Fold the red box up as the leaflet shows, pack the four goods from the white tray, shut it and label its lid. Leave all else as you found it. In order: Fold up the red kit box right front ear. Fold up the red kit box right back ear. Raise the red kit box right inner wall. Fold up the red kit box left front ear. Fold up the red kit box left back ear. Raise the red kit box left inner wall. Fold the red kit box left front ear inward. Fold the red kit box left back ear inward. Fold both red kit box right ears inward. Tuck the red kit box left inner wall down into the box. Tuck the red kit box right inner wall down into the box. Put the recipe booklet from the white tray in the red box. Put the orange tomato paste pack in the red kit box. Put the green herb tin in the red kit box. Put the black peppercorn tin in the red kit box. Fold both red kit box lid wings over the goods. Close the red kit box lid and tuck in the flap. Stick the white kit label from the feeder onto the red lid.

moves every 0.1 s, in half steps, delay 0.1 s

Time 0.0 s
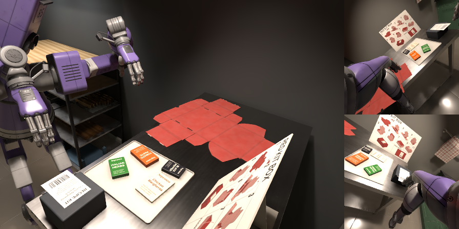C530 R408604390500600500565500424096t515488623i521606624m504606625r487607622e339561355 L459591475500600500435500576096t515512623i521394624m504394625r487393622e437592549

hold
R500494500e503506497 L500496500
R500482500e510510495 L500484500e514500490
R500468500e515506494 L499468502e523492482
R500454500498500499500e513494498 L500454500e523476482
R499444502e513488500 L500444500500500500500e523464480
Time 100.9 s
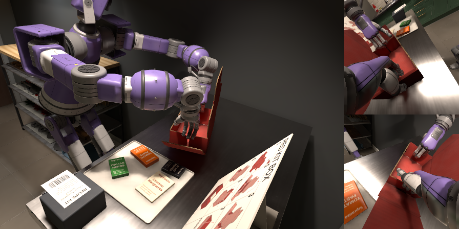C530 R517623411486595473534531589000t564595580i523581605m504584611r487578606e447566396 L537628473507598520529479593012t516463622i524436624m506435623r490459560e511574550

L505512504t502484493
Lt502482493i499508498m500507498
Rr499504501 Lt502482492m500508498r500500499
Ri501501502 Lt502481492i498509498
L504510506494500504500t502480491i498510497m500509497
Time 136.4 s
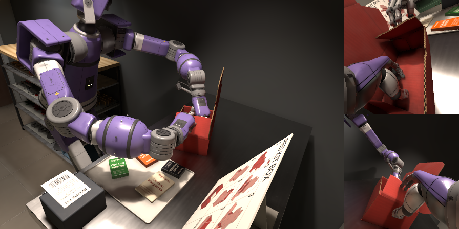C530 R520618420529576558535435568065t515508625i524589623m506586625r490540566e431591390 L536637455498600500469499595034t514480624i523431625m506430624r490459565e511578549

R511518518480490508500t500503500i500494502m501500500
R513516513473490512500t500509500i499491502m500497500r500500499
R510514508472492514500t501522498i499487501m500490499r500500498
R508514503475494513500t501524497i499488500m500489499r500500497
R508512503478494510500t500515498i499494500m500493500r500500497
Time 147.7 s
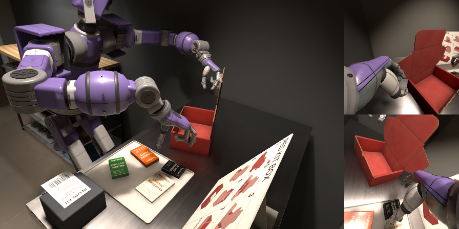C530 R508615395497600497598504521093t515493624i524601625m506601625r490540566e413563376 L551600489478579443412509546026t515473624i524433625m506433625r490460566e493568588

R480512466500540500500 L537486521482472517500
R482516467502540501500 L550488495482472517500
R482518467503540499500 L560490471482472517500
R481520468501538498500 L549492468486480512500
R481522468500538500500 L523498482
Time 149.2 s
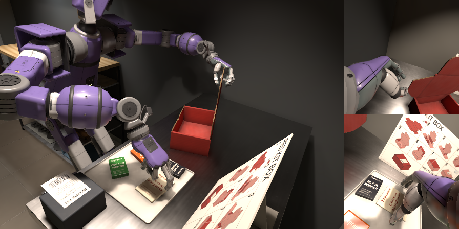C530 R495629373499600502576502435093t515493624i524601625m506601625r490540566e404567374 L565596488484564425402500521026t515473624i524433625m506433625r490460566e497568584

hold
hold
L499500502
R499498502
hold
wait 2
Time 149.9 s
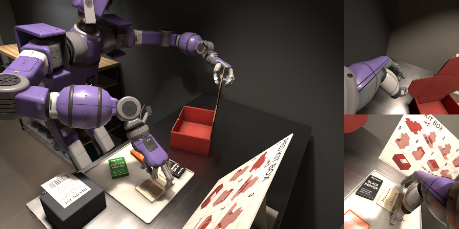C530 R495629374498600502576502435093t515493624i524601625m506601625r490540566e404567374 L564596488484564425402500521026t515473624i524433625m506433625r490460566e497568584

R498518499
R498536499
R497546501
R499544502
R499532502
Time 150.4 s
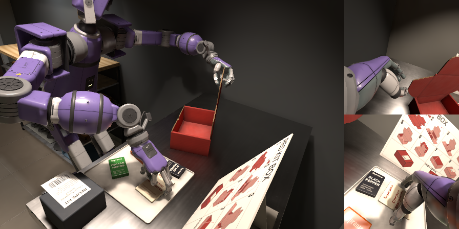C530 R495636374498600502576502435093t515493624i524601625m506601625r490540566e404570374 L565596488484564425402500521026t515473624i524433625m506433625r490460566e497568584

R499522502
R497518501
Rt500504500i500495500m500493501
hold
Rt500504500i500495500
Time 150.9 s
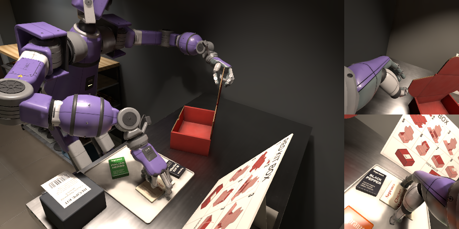C530 R495638373500600500576500435088t515495625i524597625m506600624r490540566e404571374 L564596488484564425402500521026t515473624i524433625m506433625r490460566e497568584

Rt500505500i500495500m500493501
Rt500505500i500495500m500493501
Rt500505500i500494500
Rt500506500i500494500
Rt500506500i500494500
Rt500506500i500493500m501493501
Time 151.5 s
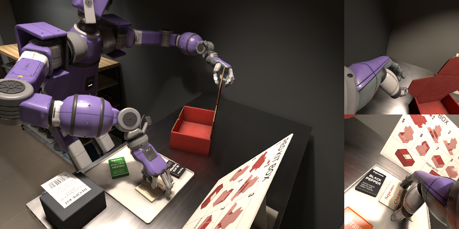C530 R495637373500600500576500435079t515500624i524591625m506598624r490540566e404571374 L564596488484564425402500521026t515473624i524433625m506433625r490460566e497568584

Rt500507500i500493500
Rt500507500i500498500
Rt500502500m500493501
hold
Rt500505501i499496501m500497502
Rt501510501i499494501m500495501r500500499
Rt501515500i499491500m500493501r500500497
R496510501t501517500i499490500m500491501
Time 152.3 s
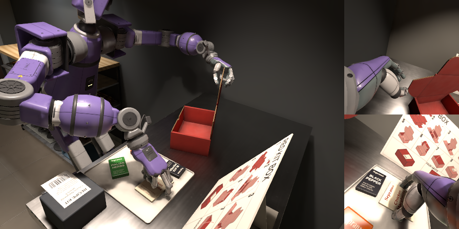C530 R495637374500600500576500435075t515503624i524590625m506597624r490540565e404571374 L564596488484564425402500521026t515473624i524433625m506433625r490460566e497568584

R496500501r500500497
R497476503t501514500i499489500r500500497
R503444505501496503500i499487500m500497500
R506418508502494501500r500500497e497462497
R508412509502492501500
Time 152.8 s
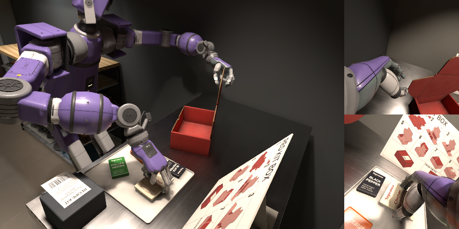C530 R495630374499600501577501436070t514506624i524590625m506592625r490540561e404567374 L565596488484564425402500521026t515473624i524433625m506433625r490460566e497568584

R504430506i499488500r500501497
R503464503499496502500
R501486503
Rr500501499
R500498500
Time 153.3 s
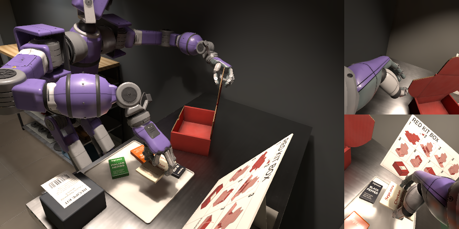C530 R496618375498600501579502439070t514506624i524590625m506592625r490541557e403563373 L565596488484564425402500521026t515473624i524433625m506433625r490460566e497568584

hold
Rr500501499
R505496510500492500500
R514490528501476498500
R524484544501464498500
R527482547500462500500
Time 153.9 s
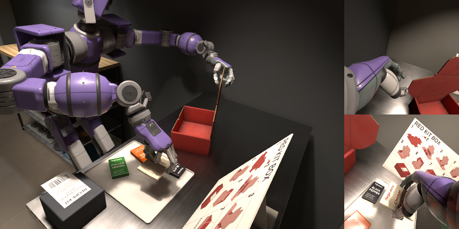C530 R498617379499600501585502448070t514506624i524590625m506592625r490543556e404563374 L565596488484564425402500521026t515473624i524433625m506433625r490460566e497568584

R526484549500462500500
R526490549500460500500
R526494549501460498500t502514500e518494504
R527496547501462498500
R525496546502462501500
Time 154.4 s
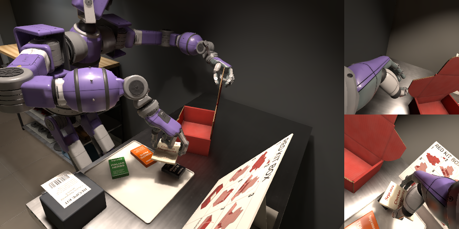C530 R505614391499600500598501480070t514506624i524590625m506592625r490543556e410561375 L565596488484564425402500521026t515473624i524433625m506433625r490460566e497568584

R526498549502460501500
R526500549501460498500
R525500546501462498500
R524500548501460498500
R525500546500462500500
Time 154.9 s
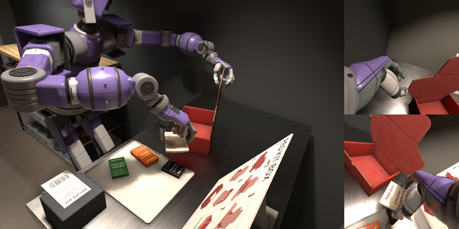C530 R511613403499600501599501515070t515506625i524590625m506592625r490543556e417563377 L565596488484564425402500521026t515473624i524433625m506433625r490460566e497568584

R527500547500462500500e539500515
R527500547501462498500
R524500548501462498500
R524500548501460498500
R526498549500460500500
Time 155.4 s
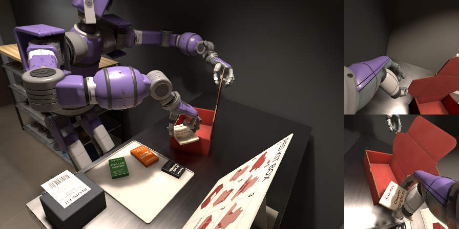C530 R518613416500600500588500547070t515506625i524590625m506592625r490543556e428564382 L565596488484564425402500521026t515473624i524433625m506433625r490460566e497568584

R527500547500460500500
R527500547500462500500
R526500549501462498500
R526500549500462500500
R525500546500462500500e553500545
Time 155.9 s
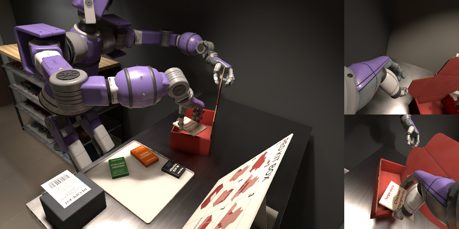C530 R524613428500600501567500574070t515506625i524590625m506592625r490543556e441568390 L565596488484564425402500521026t515473624i524433625m506433625r490460566e497568584

R526502549500460500500
R527506547499460497500
R525530546499464497500
R520558536501470498500
R513586525500480500500
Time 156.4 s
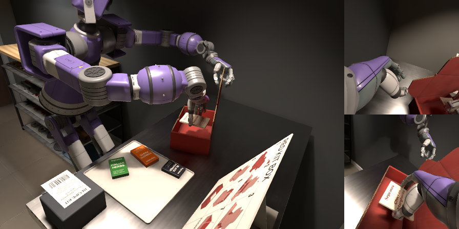C530 R531617439501600500539500592070t515506625i524590625m506592625r490543556e453571404 L565596488484564425402500521026t515473624i524433625m506433625r490460566e497568584

R507600511
R502588501
R498560499
R500530500500500500500t501507500i499494500m500499500e502508507
Rt499500500i500500501m500500501
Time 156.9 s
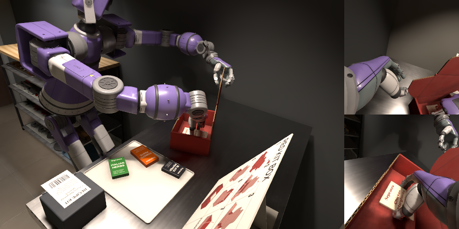C530 R532637442500600501533499594070t515506625i524590625m506592625r490543556e455580410 L565596488484564425402500521026t515473624i524433625m506433625r490460566e497568584

Rt500499500i500501500m500501500
Rt500499500i500501500m500502500
Rt500499500i500502500m500503500
Rt500498500i500502500m500504500
Rt500491500i500506500m500508500r500499504
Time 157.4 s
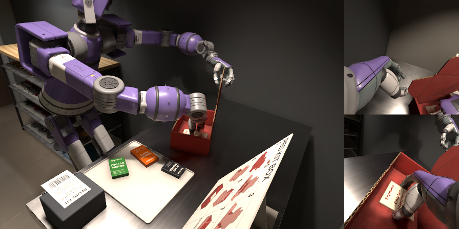C530 R532637442500600501533499594075t515503624i524593625m506594625r490543556e455580410 L565596488484564425402500521026t515473624i524433625m506433625r490460566e497568584

Rm500509500r500499505
Rt501495500i500503500m500507500r500499505
Rm500504500r500499505
Rm500499500r500498506
Rt500503500i499498500r500499504
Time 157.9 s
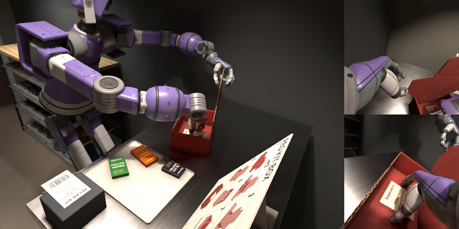C530 R532637442500600501533499594090t515495625i524598625m506603625r490541563e455580410 L565596488484564425402500521026t515473624i524433625m506433625r490460566e497568584

Rt500509501i499495501m500495500r500499500
Rt500514501i499493501m500492500r500500497
Rt500510501i500496501
R500476500t500502500i500501500m500497500r500500497
R499430502t500490499i501506499m500503500r500500503
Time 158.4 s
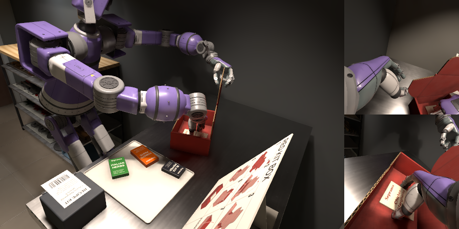C530 R532637441500600500533500594074t515505625i523593626m506595625r490540563e455579410 L564596488484564425402500521026t515473624i524433625m506433625r490460566e497568584

R497392497500502500500t500488498m500503500
R490382492500504500500t500493499i500503499e486440466
R468410475500510500500t500501500i500499500m500499500e464454444
R435454453500518500500t500507501i500496500m500496500r500500499e429478414
R412488435502524501500t500503500m500497500r500501500e400496400
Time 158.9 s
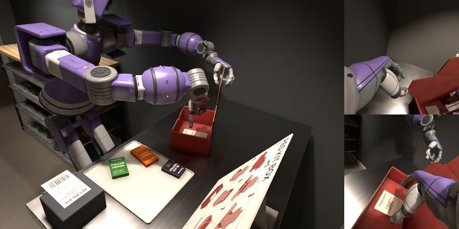C530 R528614439501600500537500593085t515496624i524597625m506597625r490540566e448568397 L565596488484564425402500521026t515473624i524433625m506433625r490460566e497568584

R400500427502526501500t500504500i500495500m500495500r500500501
R399504429502526501500t500503499i500494500m500495500r500500501
R402514432501526503500t500504500
R406528433501526503500t500501500i500499500m500499500
R409542432502526501500t500506500i500497500m500497500r500500499e387504461
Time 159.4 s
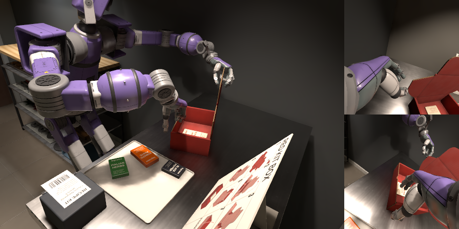C530 R503615421501600500558500582071t515503624i524589625m506590625r490540566e418569378 L565596488484564425402500521026t515473624i524433625m506433625r490460566e497569584

R412550435502524501500t500502500i500499500m500499500
R416552441499522502500t500504500i500497500m500498500
R437544456499518502500t500499500i500501500m500500501
R464526474m500500501
R487510489500504500500m500501500r500500501
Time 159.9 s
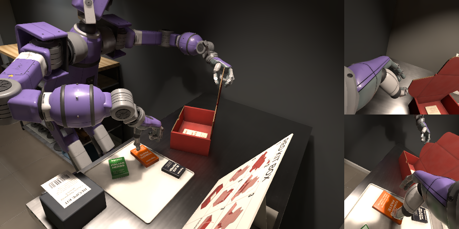C530 R484626407501600500572499569067t515506624i524587625m506588626r490540566e396571373 L564596488484564425402500521026t515473624i524433625m506433625r490460566e497569584

Rm500500499
R500502500
hold
hold
R500518500500502500500
R499534497500504500500t500499500i500501500m500501500
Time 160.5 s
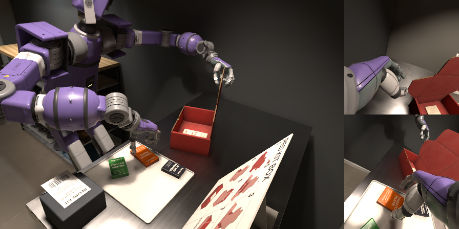C530 R483627406501600500573499569068t515505624i524588625m506588625r490540566e395571373 L565596488484564425402500521026t515473624i524433625m506433625r490460566e497569584

R497546497500504500500
R499542497500504500500
R500532500
R500520500
R501510498
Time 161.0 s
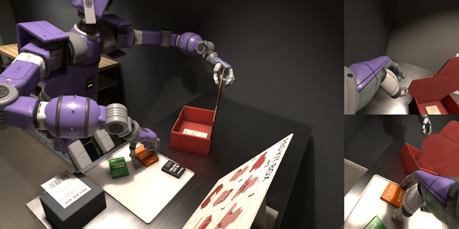C530 R483637406500600500575500566069t515505624i524589625m506589625r490540566e395574374 L565596488484564425402500521026t515473624i524433625m506433625r490460566e497569584

hold
R500502500
Rt499503500i500497500m500497500
Rt500505500i500495500m500495500
Ri500495500
Rt500505500i500500501m500495500
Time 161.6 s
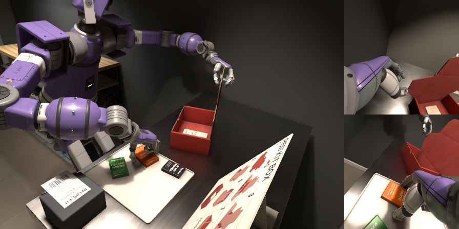C530 R483637406500600500575500566064t515506624i524585625m506586625r490540566e395574374 L564596488484564425402500521026t515473624i524433625m506433625r490460566e497569584

Rt500505500i500502500m500495500
Rt500505500m500495500
Rt500505500m500495500
Rt499500500m500501500
Rt500505500i500497500m500498500r500500499
Rt500511499i500494500m500496499r500500497
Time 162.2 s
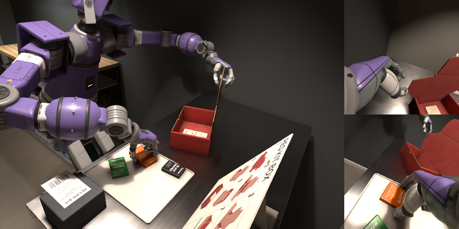C530 R483637406500600500575500566059t515510624i524586625m506581625r490540566e395574374 L564596488484564425402500521026t515473624i524433625m506433625r490460566e497569584

R500500500t501516499i499492500m500493499
R500492500t501514499r500500497
R502478501t501515499i500494500m500490499r500500497
R503450503t500514498m500489498r500500497
R505428504r500500497e501470496
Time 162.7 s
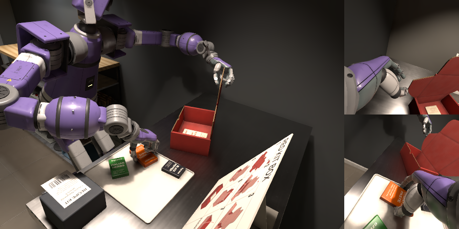C530 R483635406500600500575500566053t516513624i524581626m506581625r490540562e395573373 L565596488484564425402500521026t515473624i524433625m506433625r490460566e497569584

R507416504500498500500t500515498r500501497
R507420504
R503448503r500501497
R501474503
R500492500
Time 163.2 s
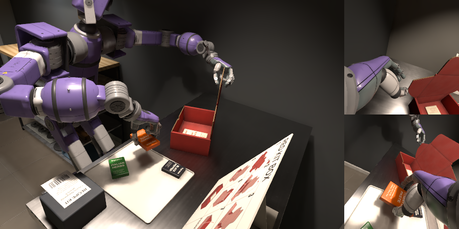C530 R484617407500600500574500567053t516512624i524581626m506581625r490542557e396567373 L565596488484564425402500521026t515473624i524433625m506433625r490460566e497569584

Rr500501499
hold
hold
R534490524500490500500
R568480548500480500500
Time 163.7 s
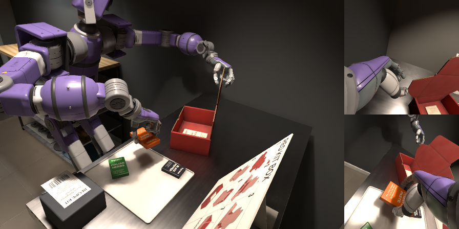C530 R486616408500600500573500568053t516512624i524581626m506581625r490543556e398568373 L564596488484564425402500521026t515473624i524433625m506433625r490460566e497569584

R590480565500474500500e615498521
R587488562500474500500e610496530
R585494562500474500500
R587494562501474498500
R587500562500474500500
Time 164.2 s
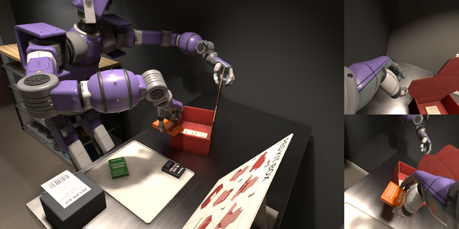C530 R508613424500600501555499583053t516512624i524581626m506581625r490543556e427568382 L564596488484564425402500521026t515473624i524433625m506433625r490460566e497568584

R589498563499474497500
R590500565499474497500
R583508561499476497500e598494587
R568534550498480499500
R551564536498486499500
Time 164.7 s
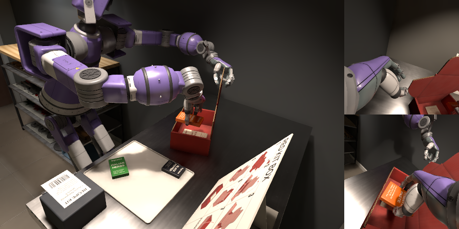C530 R529616439500600500536500593053t516512624i524581626m506581625r490543556e452569402 L565596488484564425402500521026t515473624i524433625m506433625r490460566e497568584

R528590518
R511592506501498498500
R501570498
R498540499t500511499i499496500m500493499
R501518498t500504500i500499500m500497500
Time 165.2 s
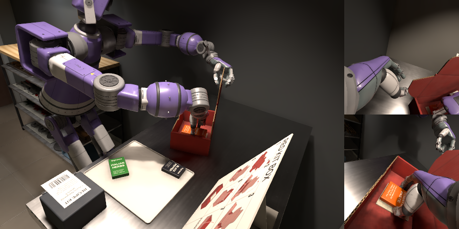C530 R533634442500600501532499595053t516512624i524581626m506581625r490543556e456579410 L565596488484564425402500521026t515473624i524433625m506433625r490460566e497568584

R500506500t500499500i500501500m500501500
Rt500499500i500501500m500501500
Rt500498500i500502500m500502500
Rt500498500i500503500m500502500
Rt500495500i500506500m500505500r500499502
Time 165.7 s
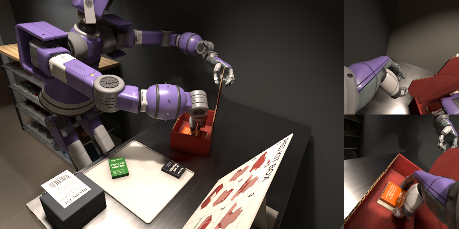C530 R533635442500600501533499595059t515510624i524584626m506583626r490543556e456579410 L565596488484564425402500521026t515473624i524433625m506433625r490460566e497568584

Rt500494500i500506500m500506500r500499505
Rt500496500r500498506
Rr500499506
Rr500499505
hold
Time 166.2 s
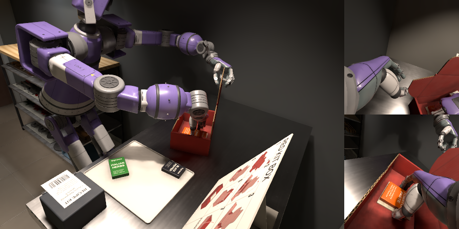C530 R533635442500600501533499595070t515504624i524589626m507589626r490540564e456579410 L565596488484564425402500521026t515473624i524433625m506433625r490460566e497568584

Rr500500502
hold
hold
R500454500500502500500
R497408497500504500500e494450473
R487388489500508500500e481438456
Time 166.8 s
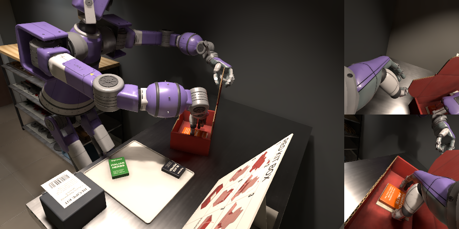C530 R533626441501600501534499594070t515504624i524589626m507589626r490540566e455574408 L565596488484564425402500521026t515473624i524433625m506433625r490460566e497568584

R470406477500512500500m500501500
R443444456500520500500
R419476438500528500500t500499500
R401498430501532503500
R400502431502532501500e381494419
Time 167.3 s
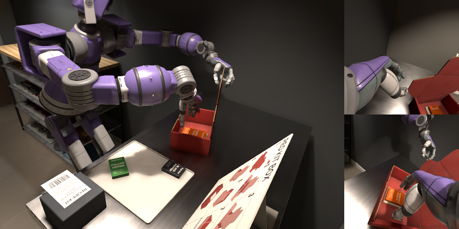C530 R517613430501600500551500586071t515504624i524589626m507590626r490540566e437568387 L564596488484564425402500521026t515473624i524433625m506433625r490460566e497569584

R403500430502532501500
R405500431502532501500i500501500m500501500
R405504431501532503500
R405504431501532503500
R405512431499532502500
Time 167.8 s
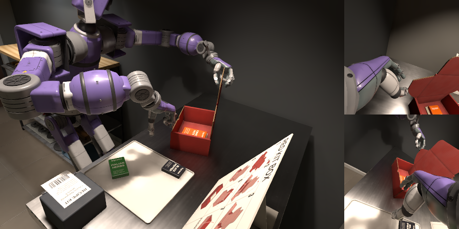C530 R492614412501600500574499567072t515504624i524590626m507591626r490540566e405567374 L565596488484564425402500521026t515473624i524433625m506433625r490460566e497568584

R406522433500530500500
R409534436502530501500
R413544438501530503500
R420550442499528502500
R428550445499526502500
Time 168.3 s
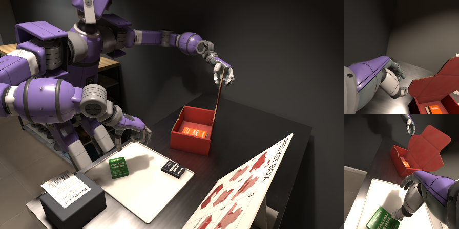C530 R470623396501600500589499545072t515503624i524590626m507591626r490540566e376566374 L564596488484564425402500521026t515473624i524433625m506433625r490460566e497568584

R451534463500516500500
R477516482500508500500
R493504496
hold
hold
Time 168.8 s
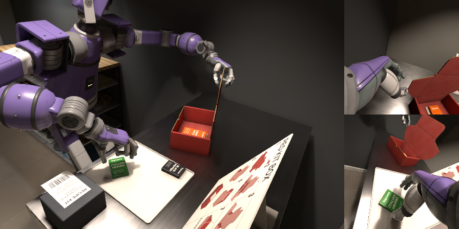C530 R463627391501600500593499538072t515503624i524590626m507591626r490540566e369565376 L565596488484564425402500521026t515473624i524433625m506433625r490460566e497568584

hold
R500518500
R500534500
R498544499
R498542499
R498534499
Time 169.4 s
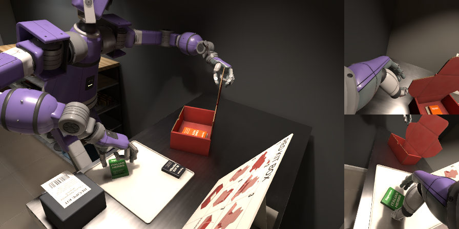C530 R463634390500600500593499538072t515503624i524590626m507591626r490540566e370567375 L565596488484564425402500521026t515473624i524433625m506433625r490460566e497568584

R500520500
R500510500
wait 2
Rt500503500i500499500m500497500
Rt500505500i500497500m500495500
hold
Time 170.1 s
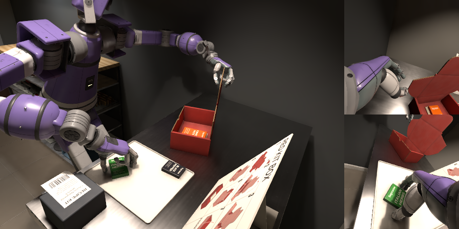C530 R463637390501600500592499538071t515504624i524590626m507590625r490540566e370568375 L564596488484564425402500521026t515473624i524433625m506433625r490460566e497568584

Rt500505500i500497500m500495500
Rt500505500i500497500m500495500
Rt500505500i500497499m500495500
Rt500506500i500496499m500495500
Ri500495500m500495500
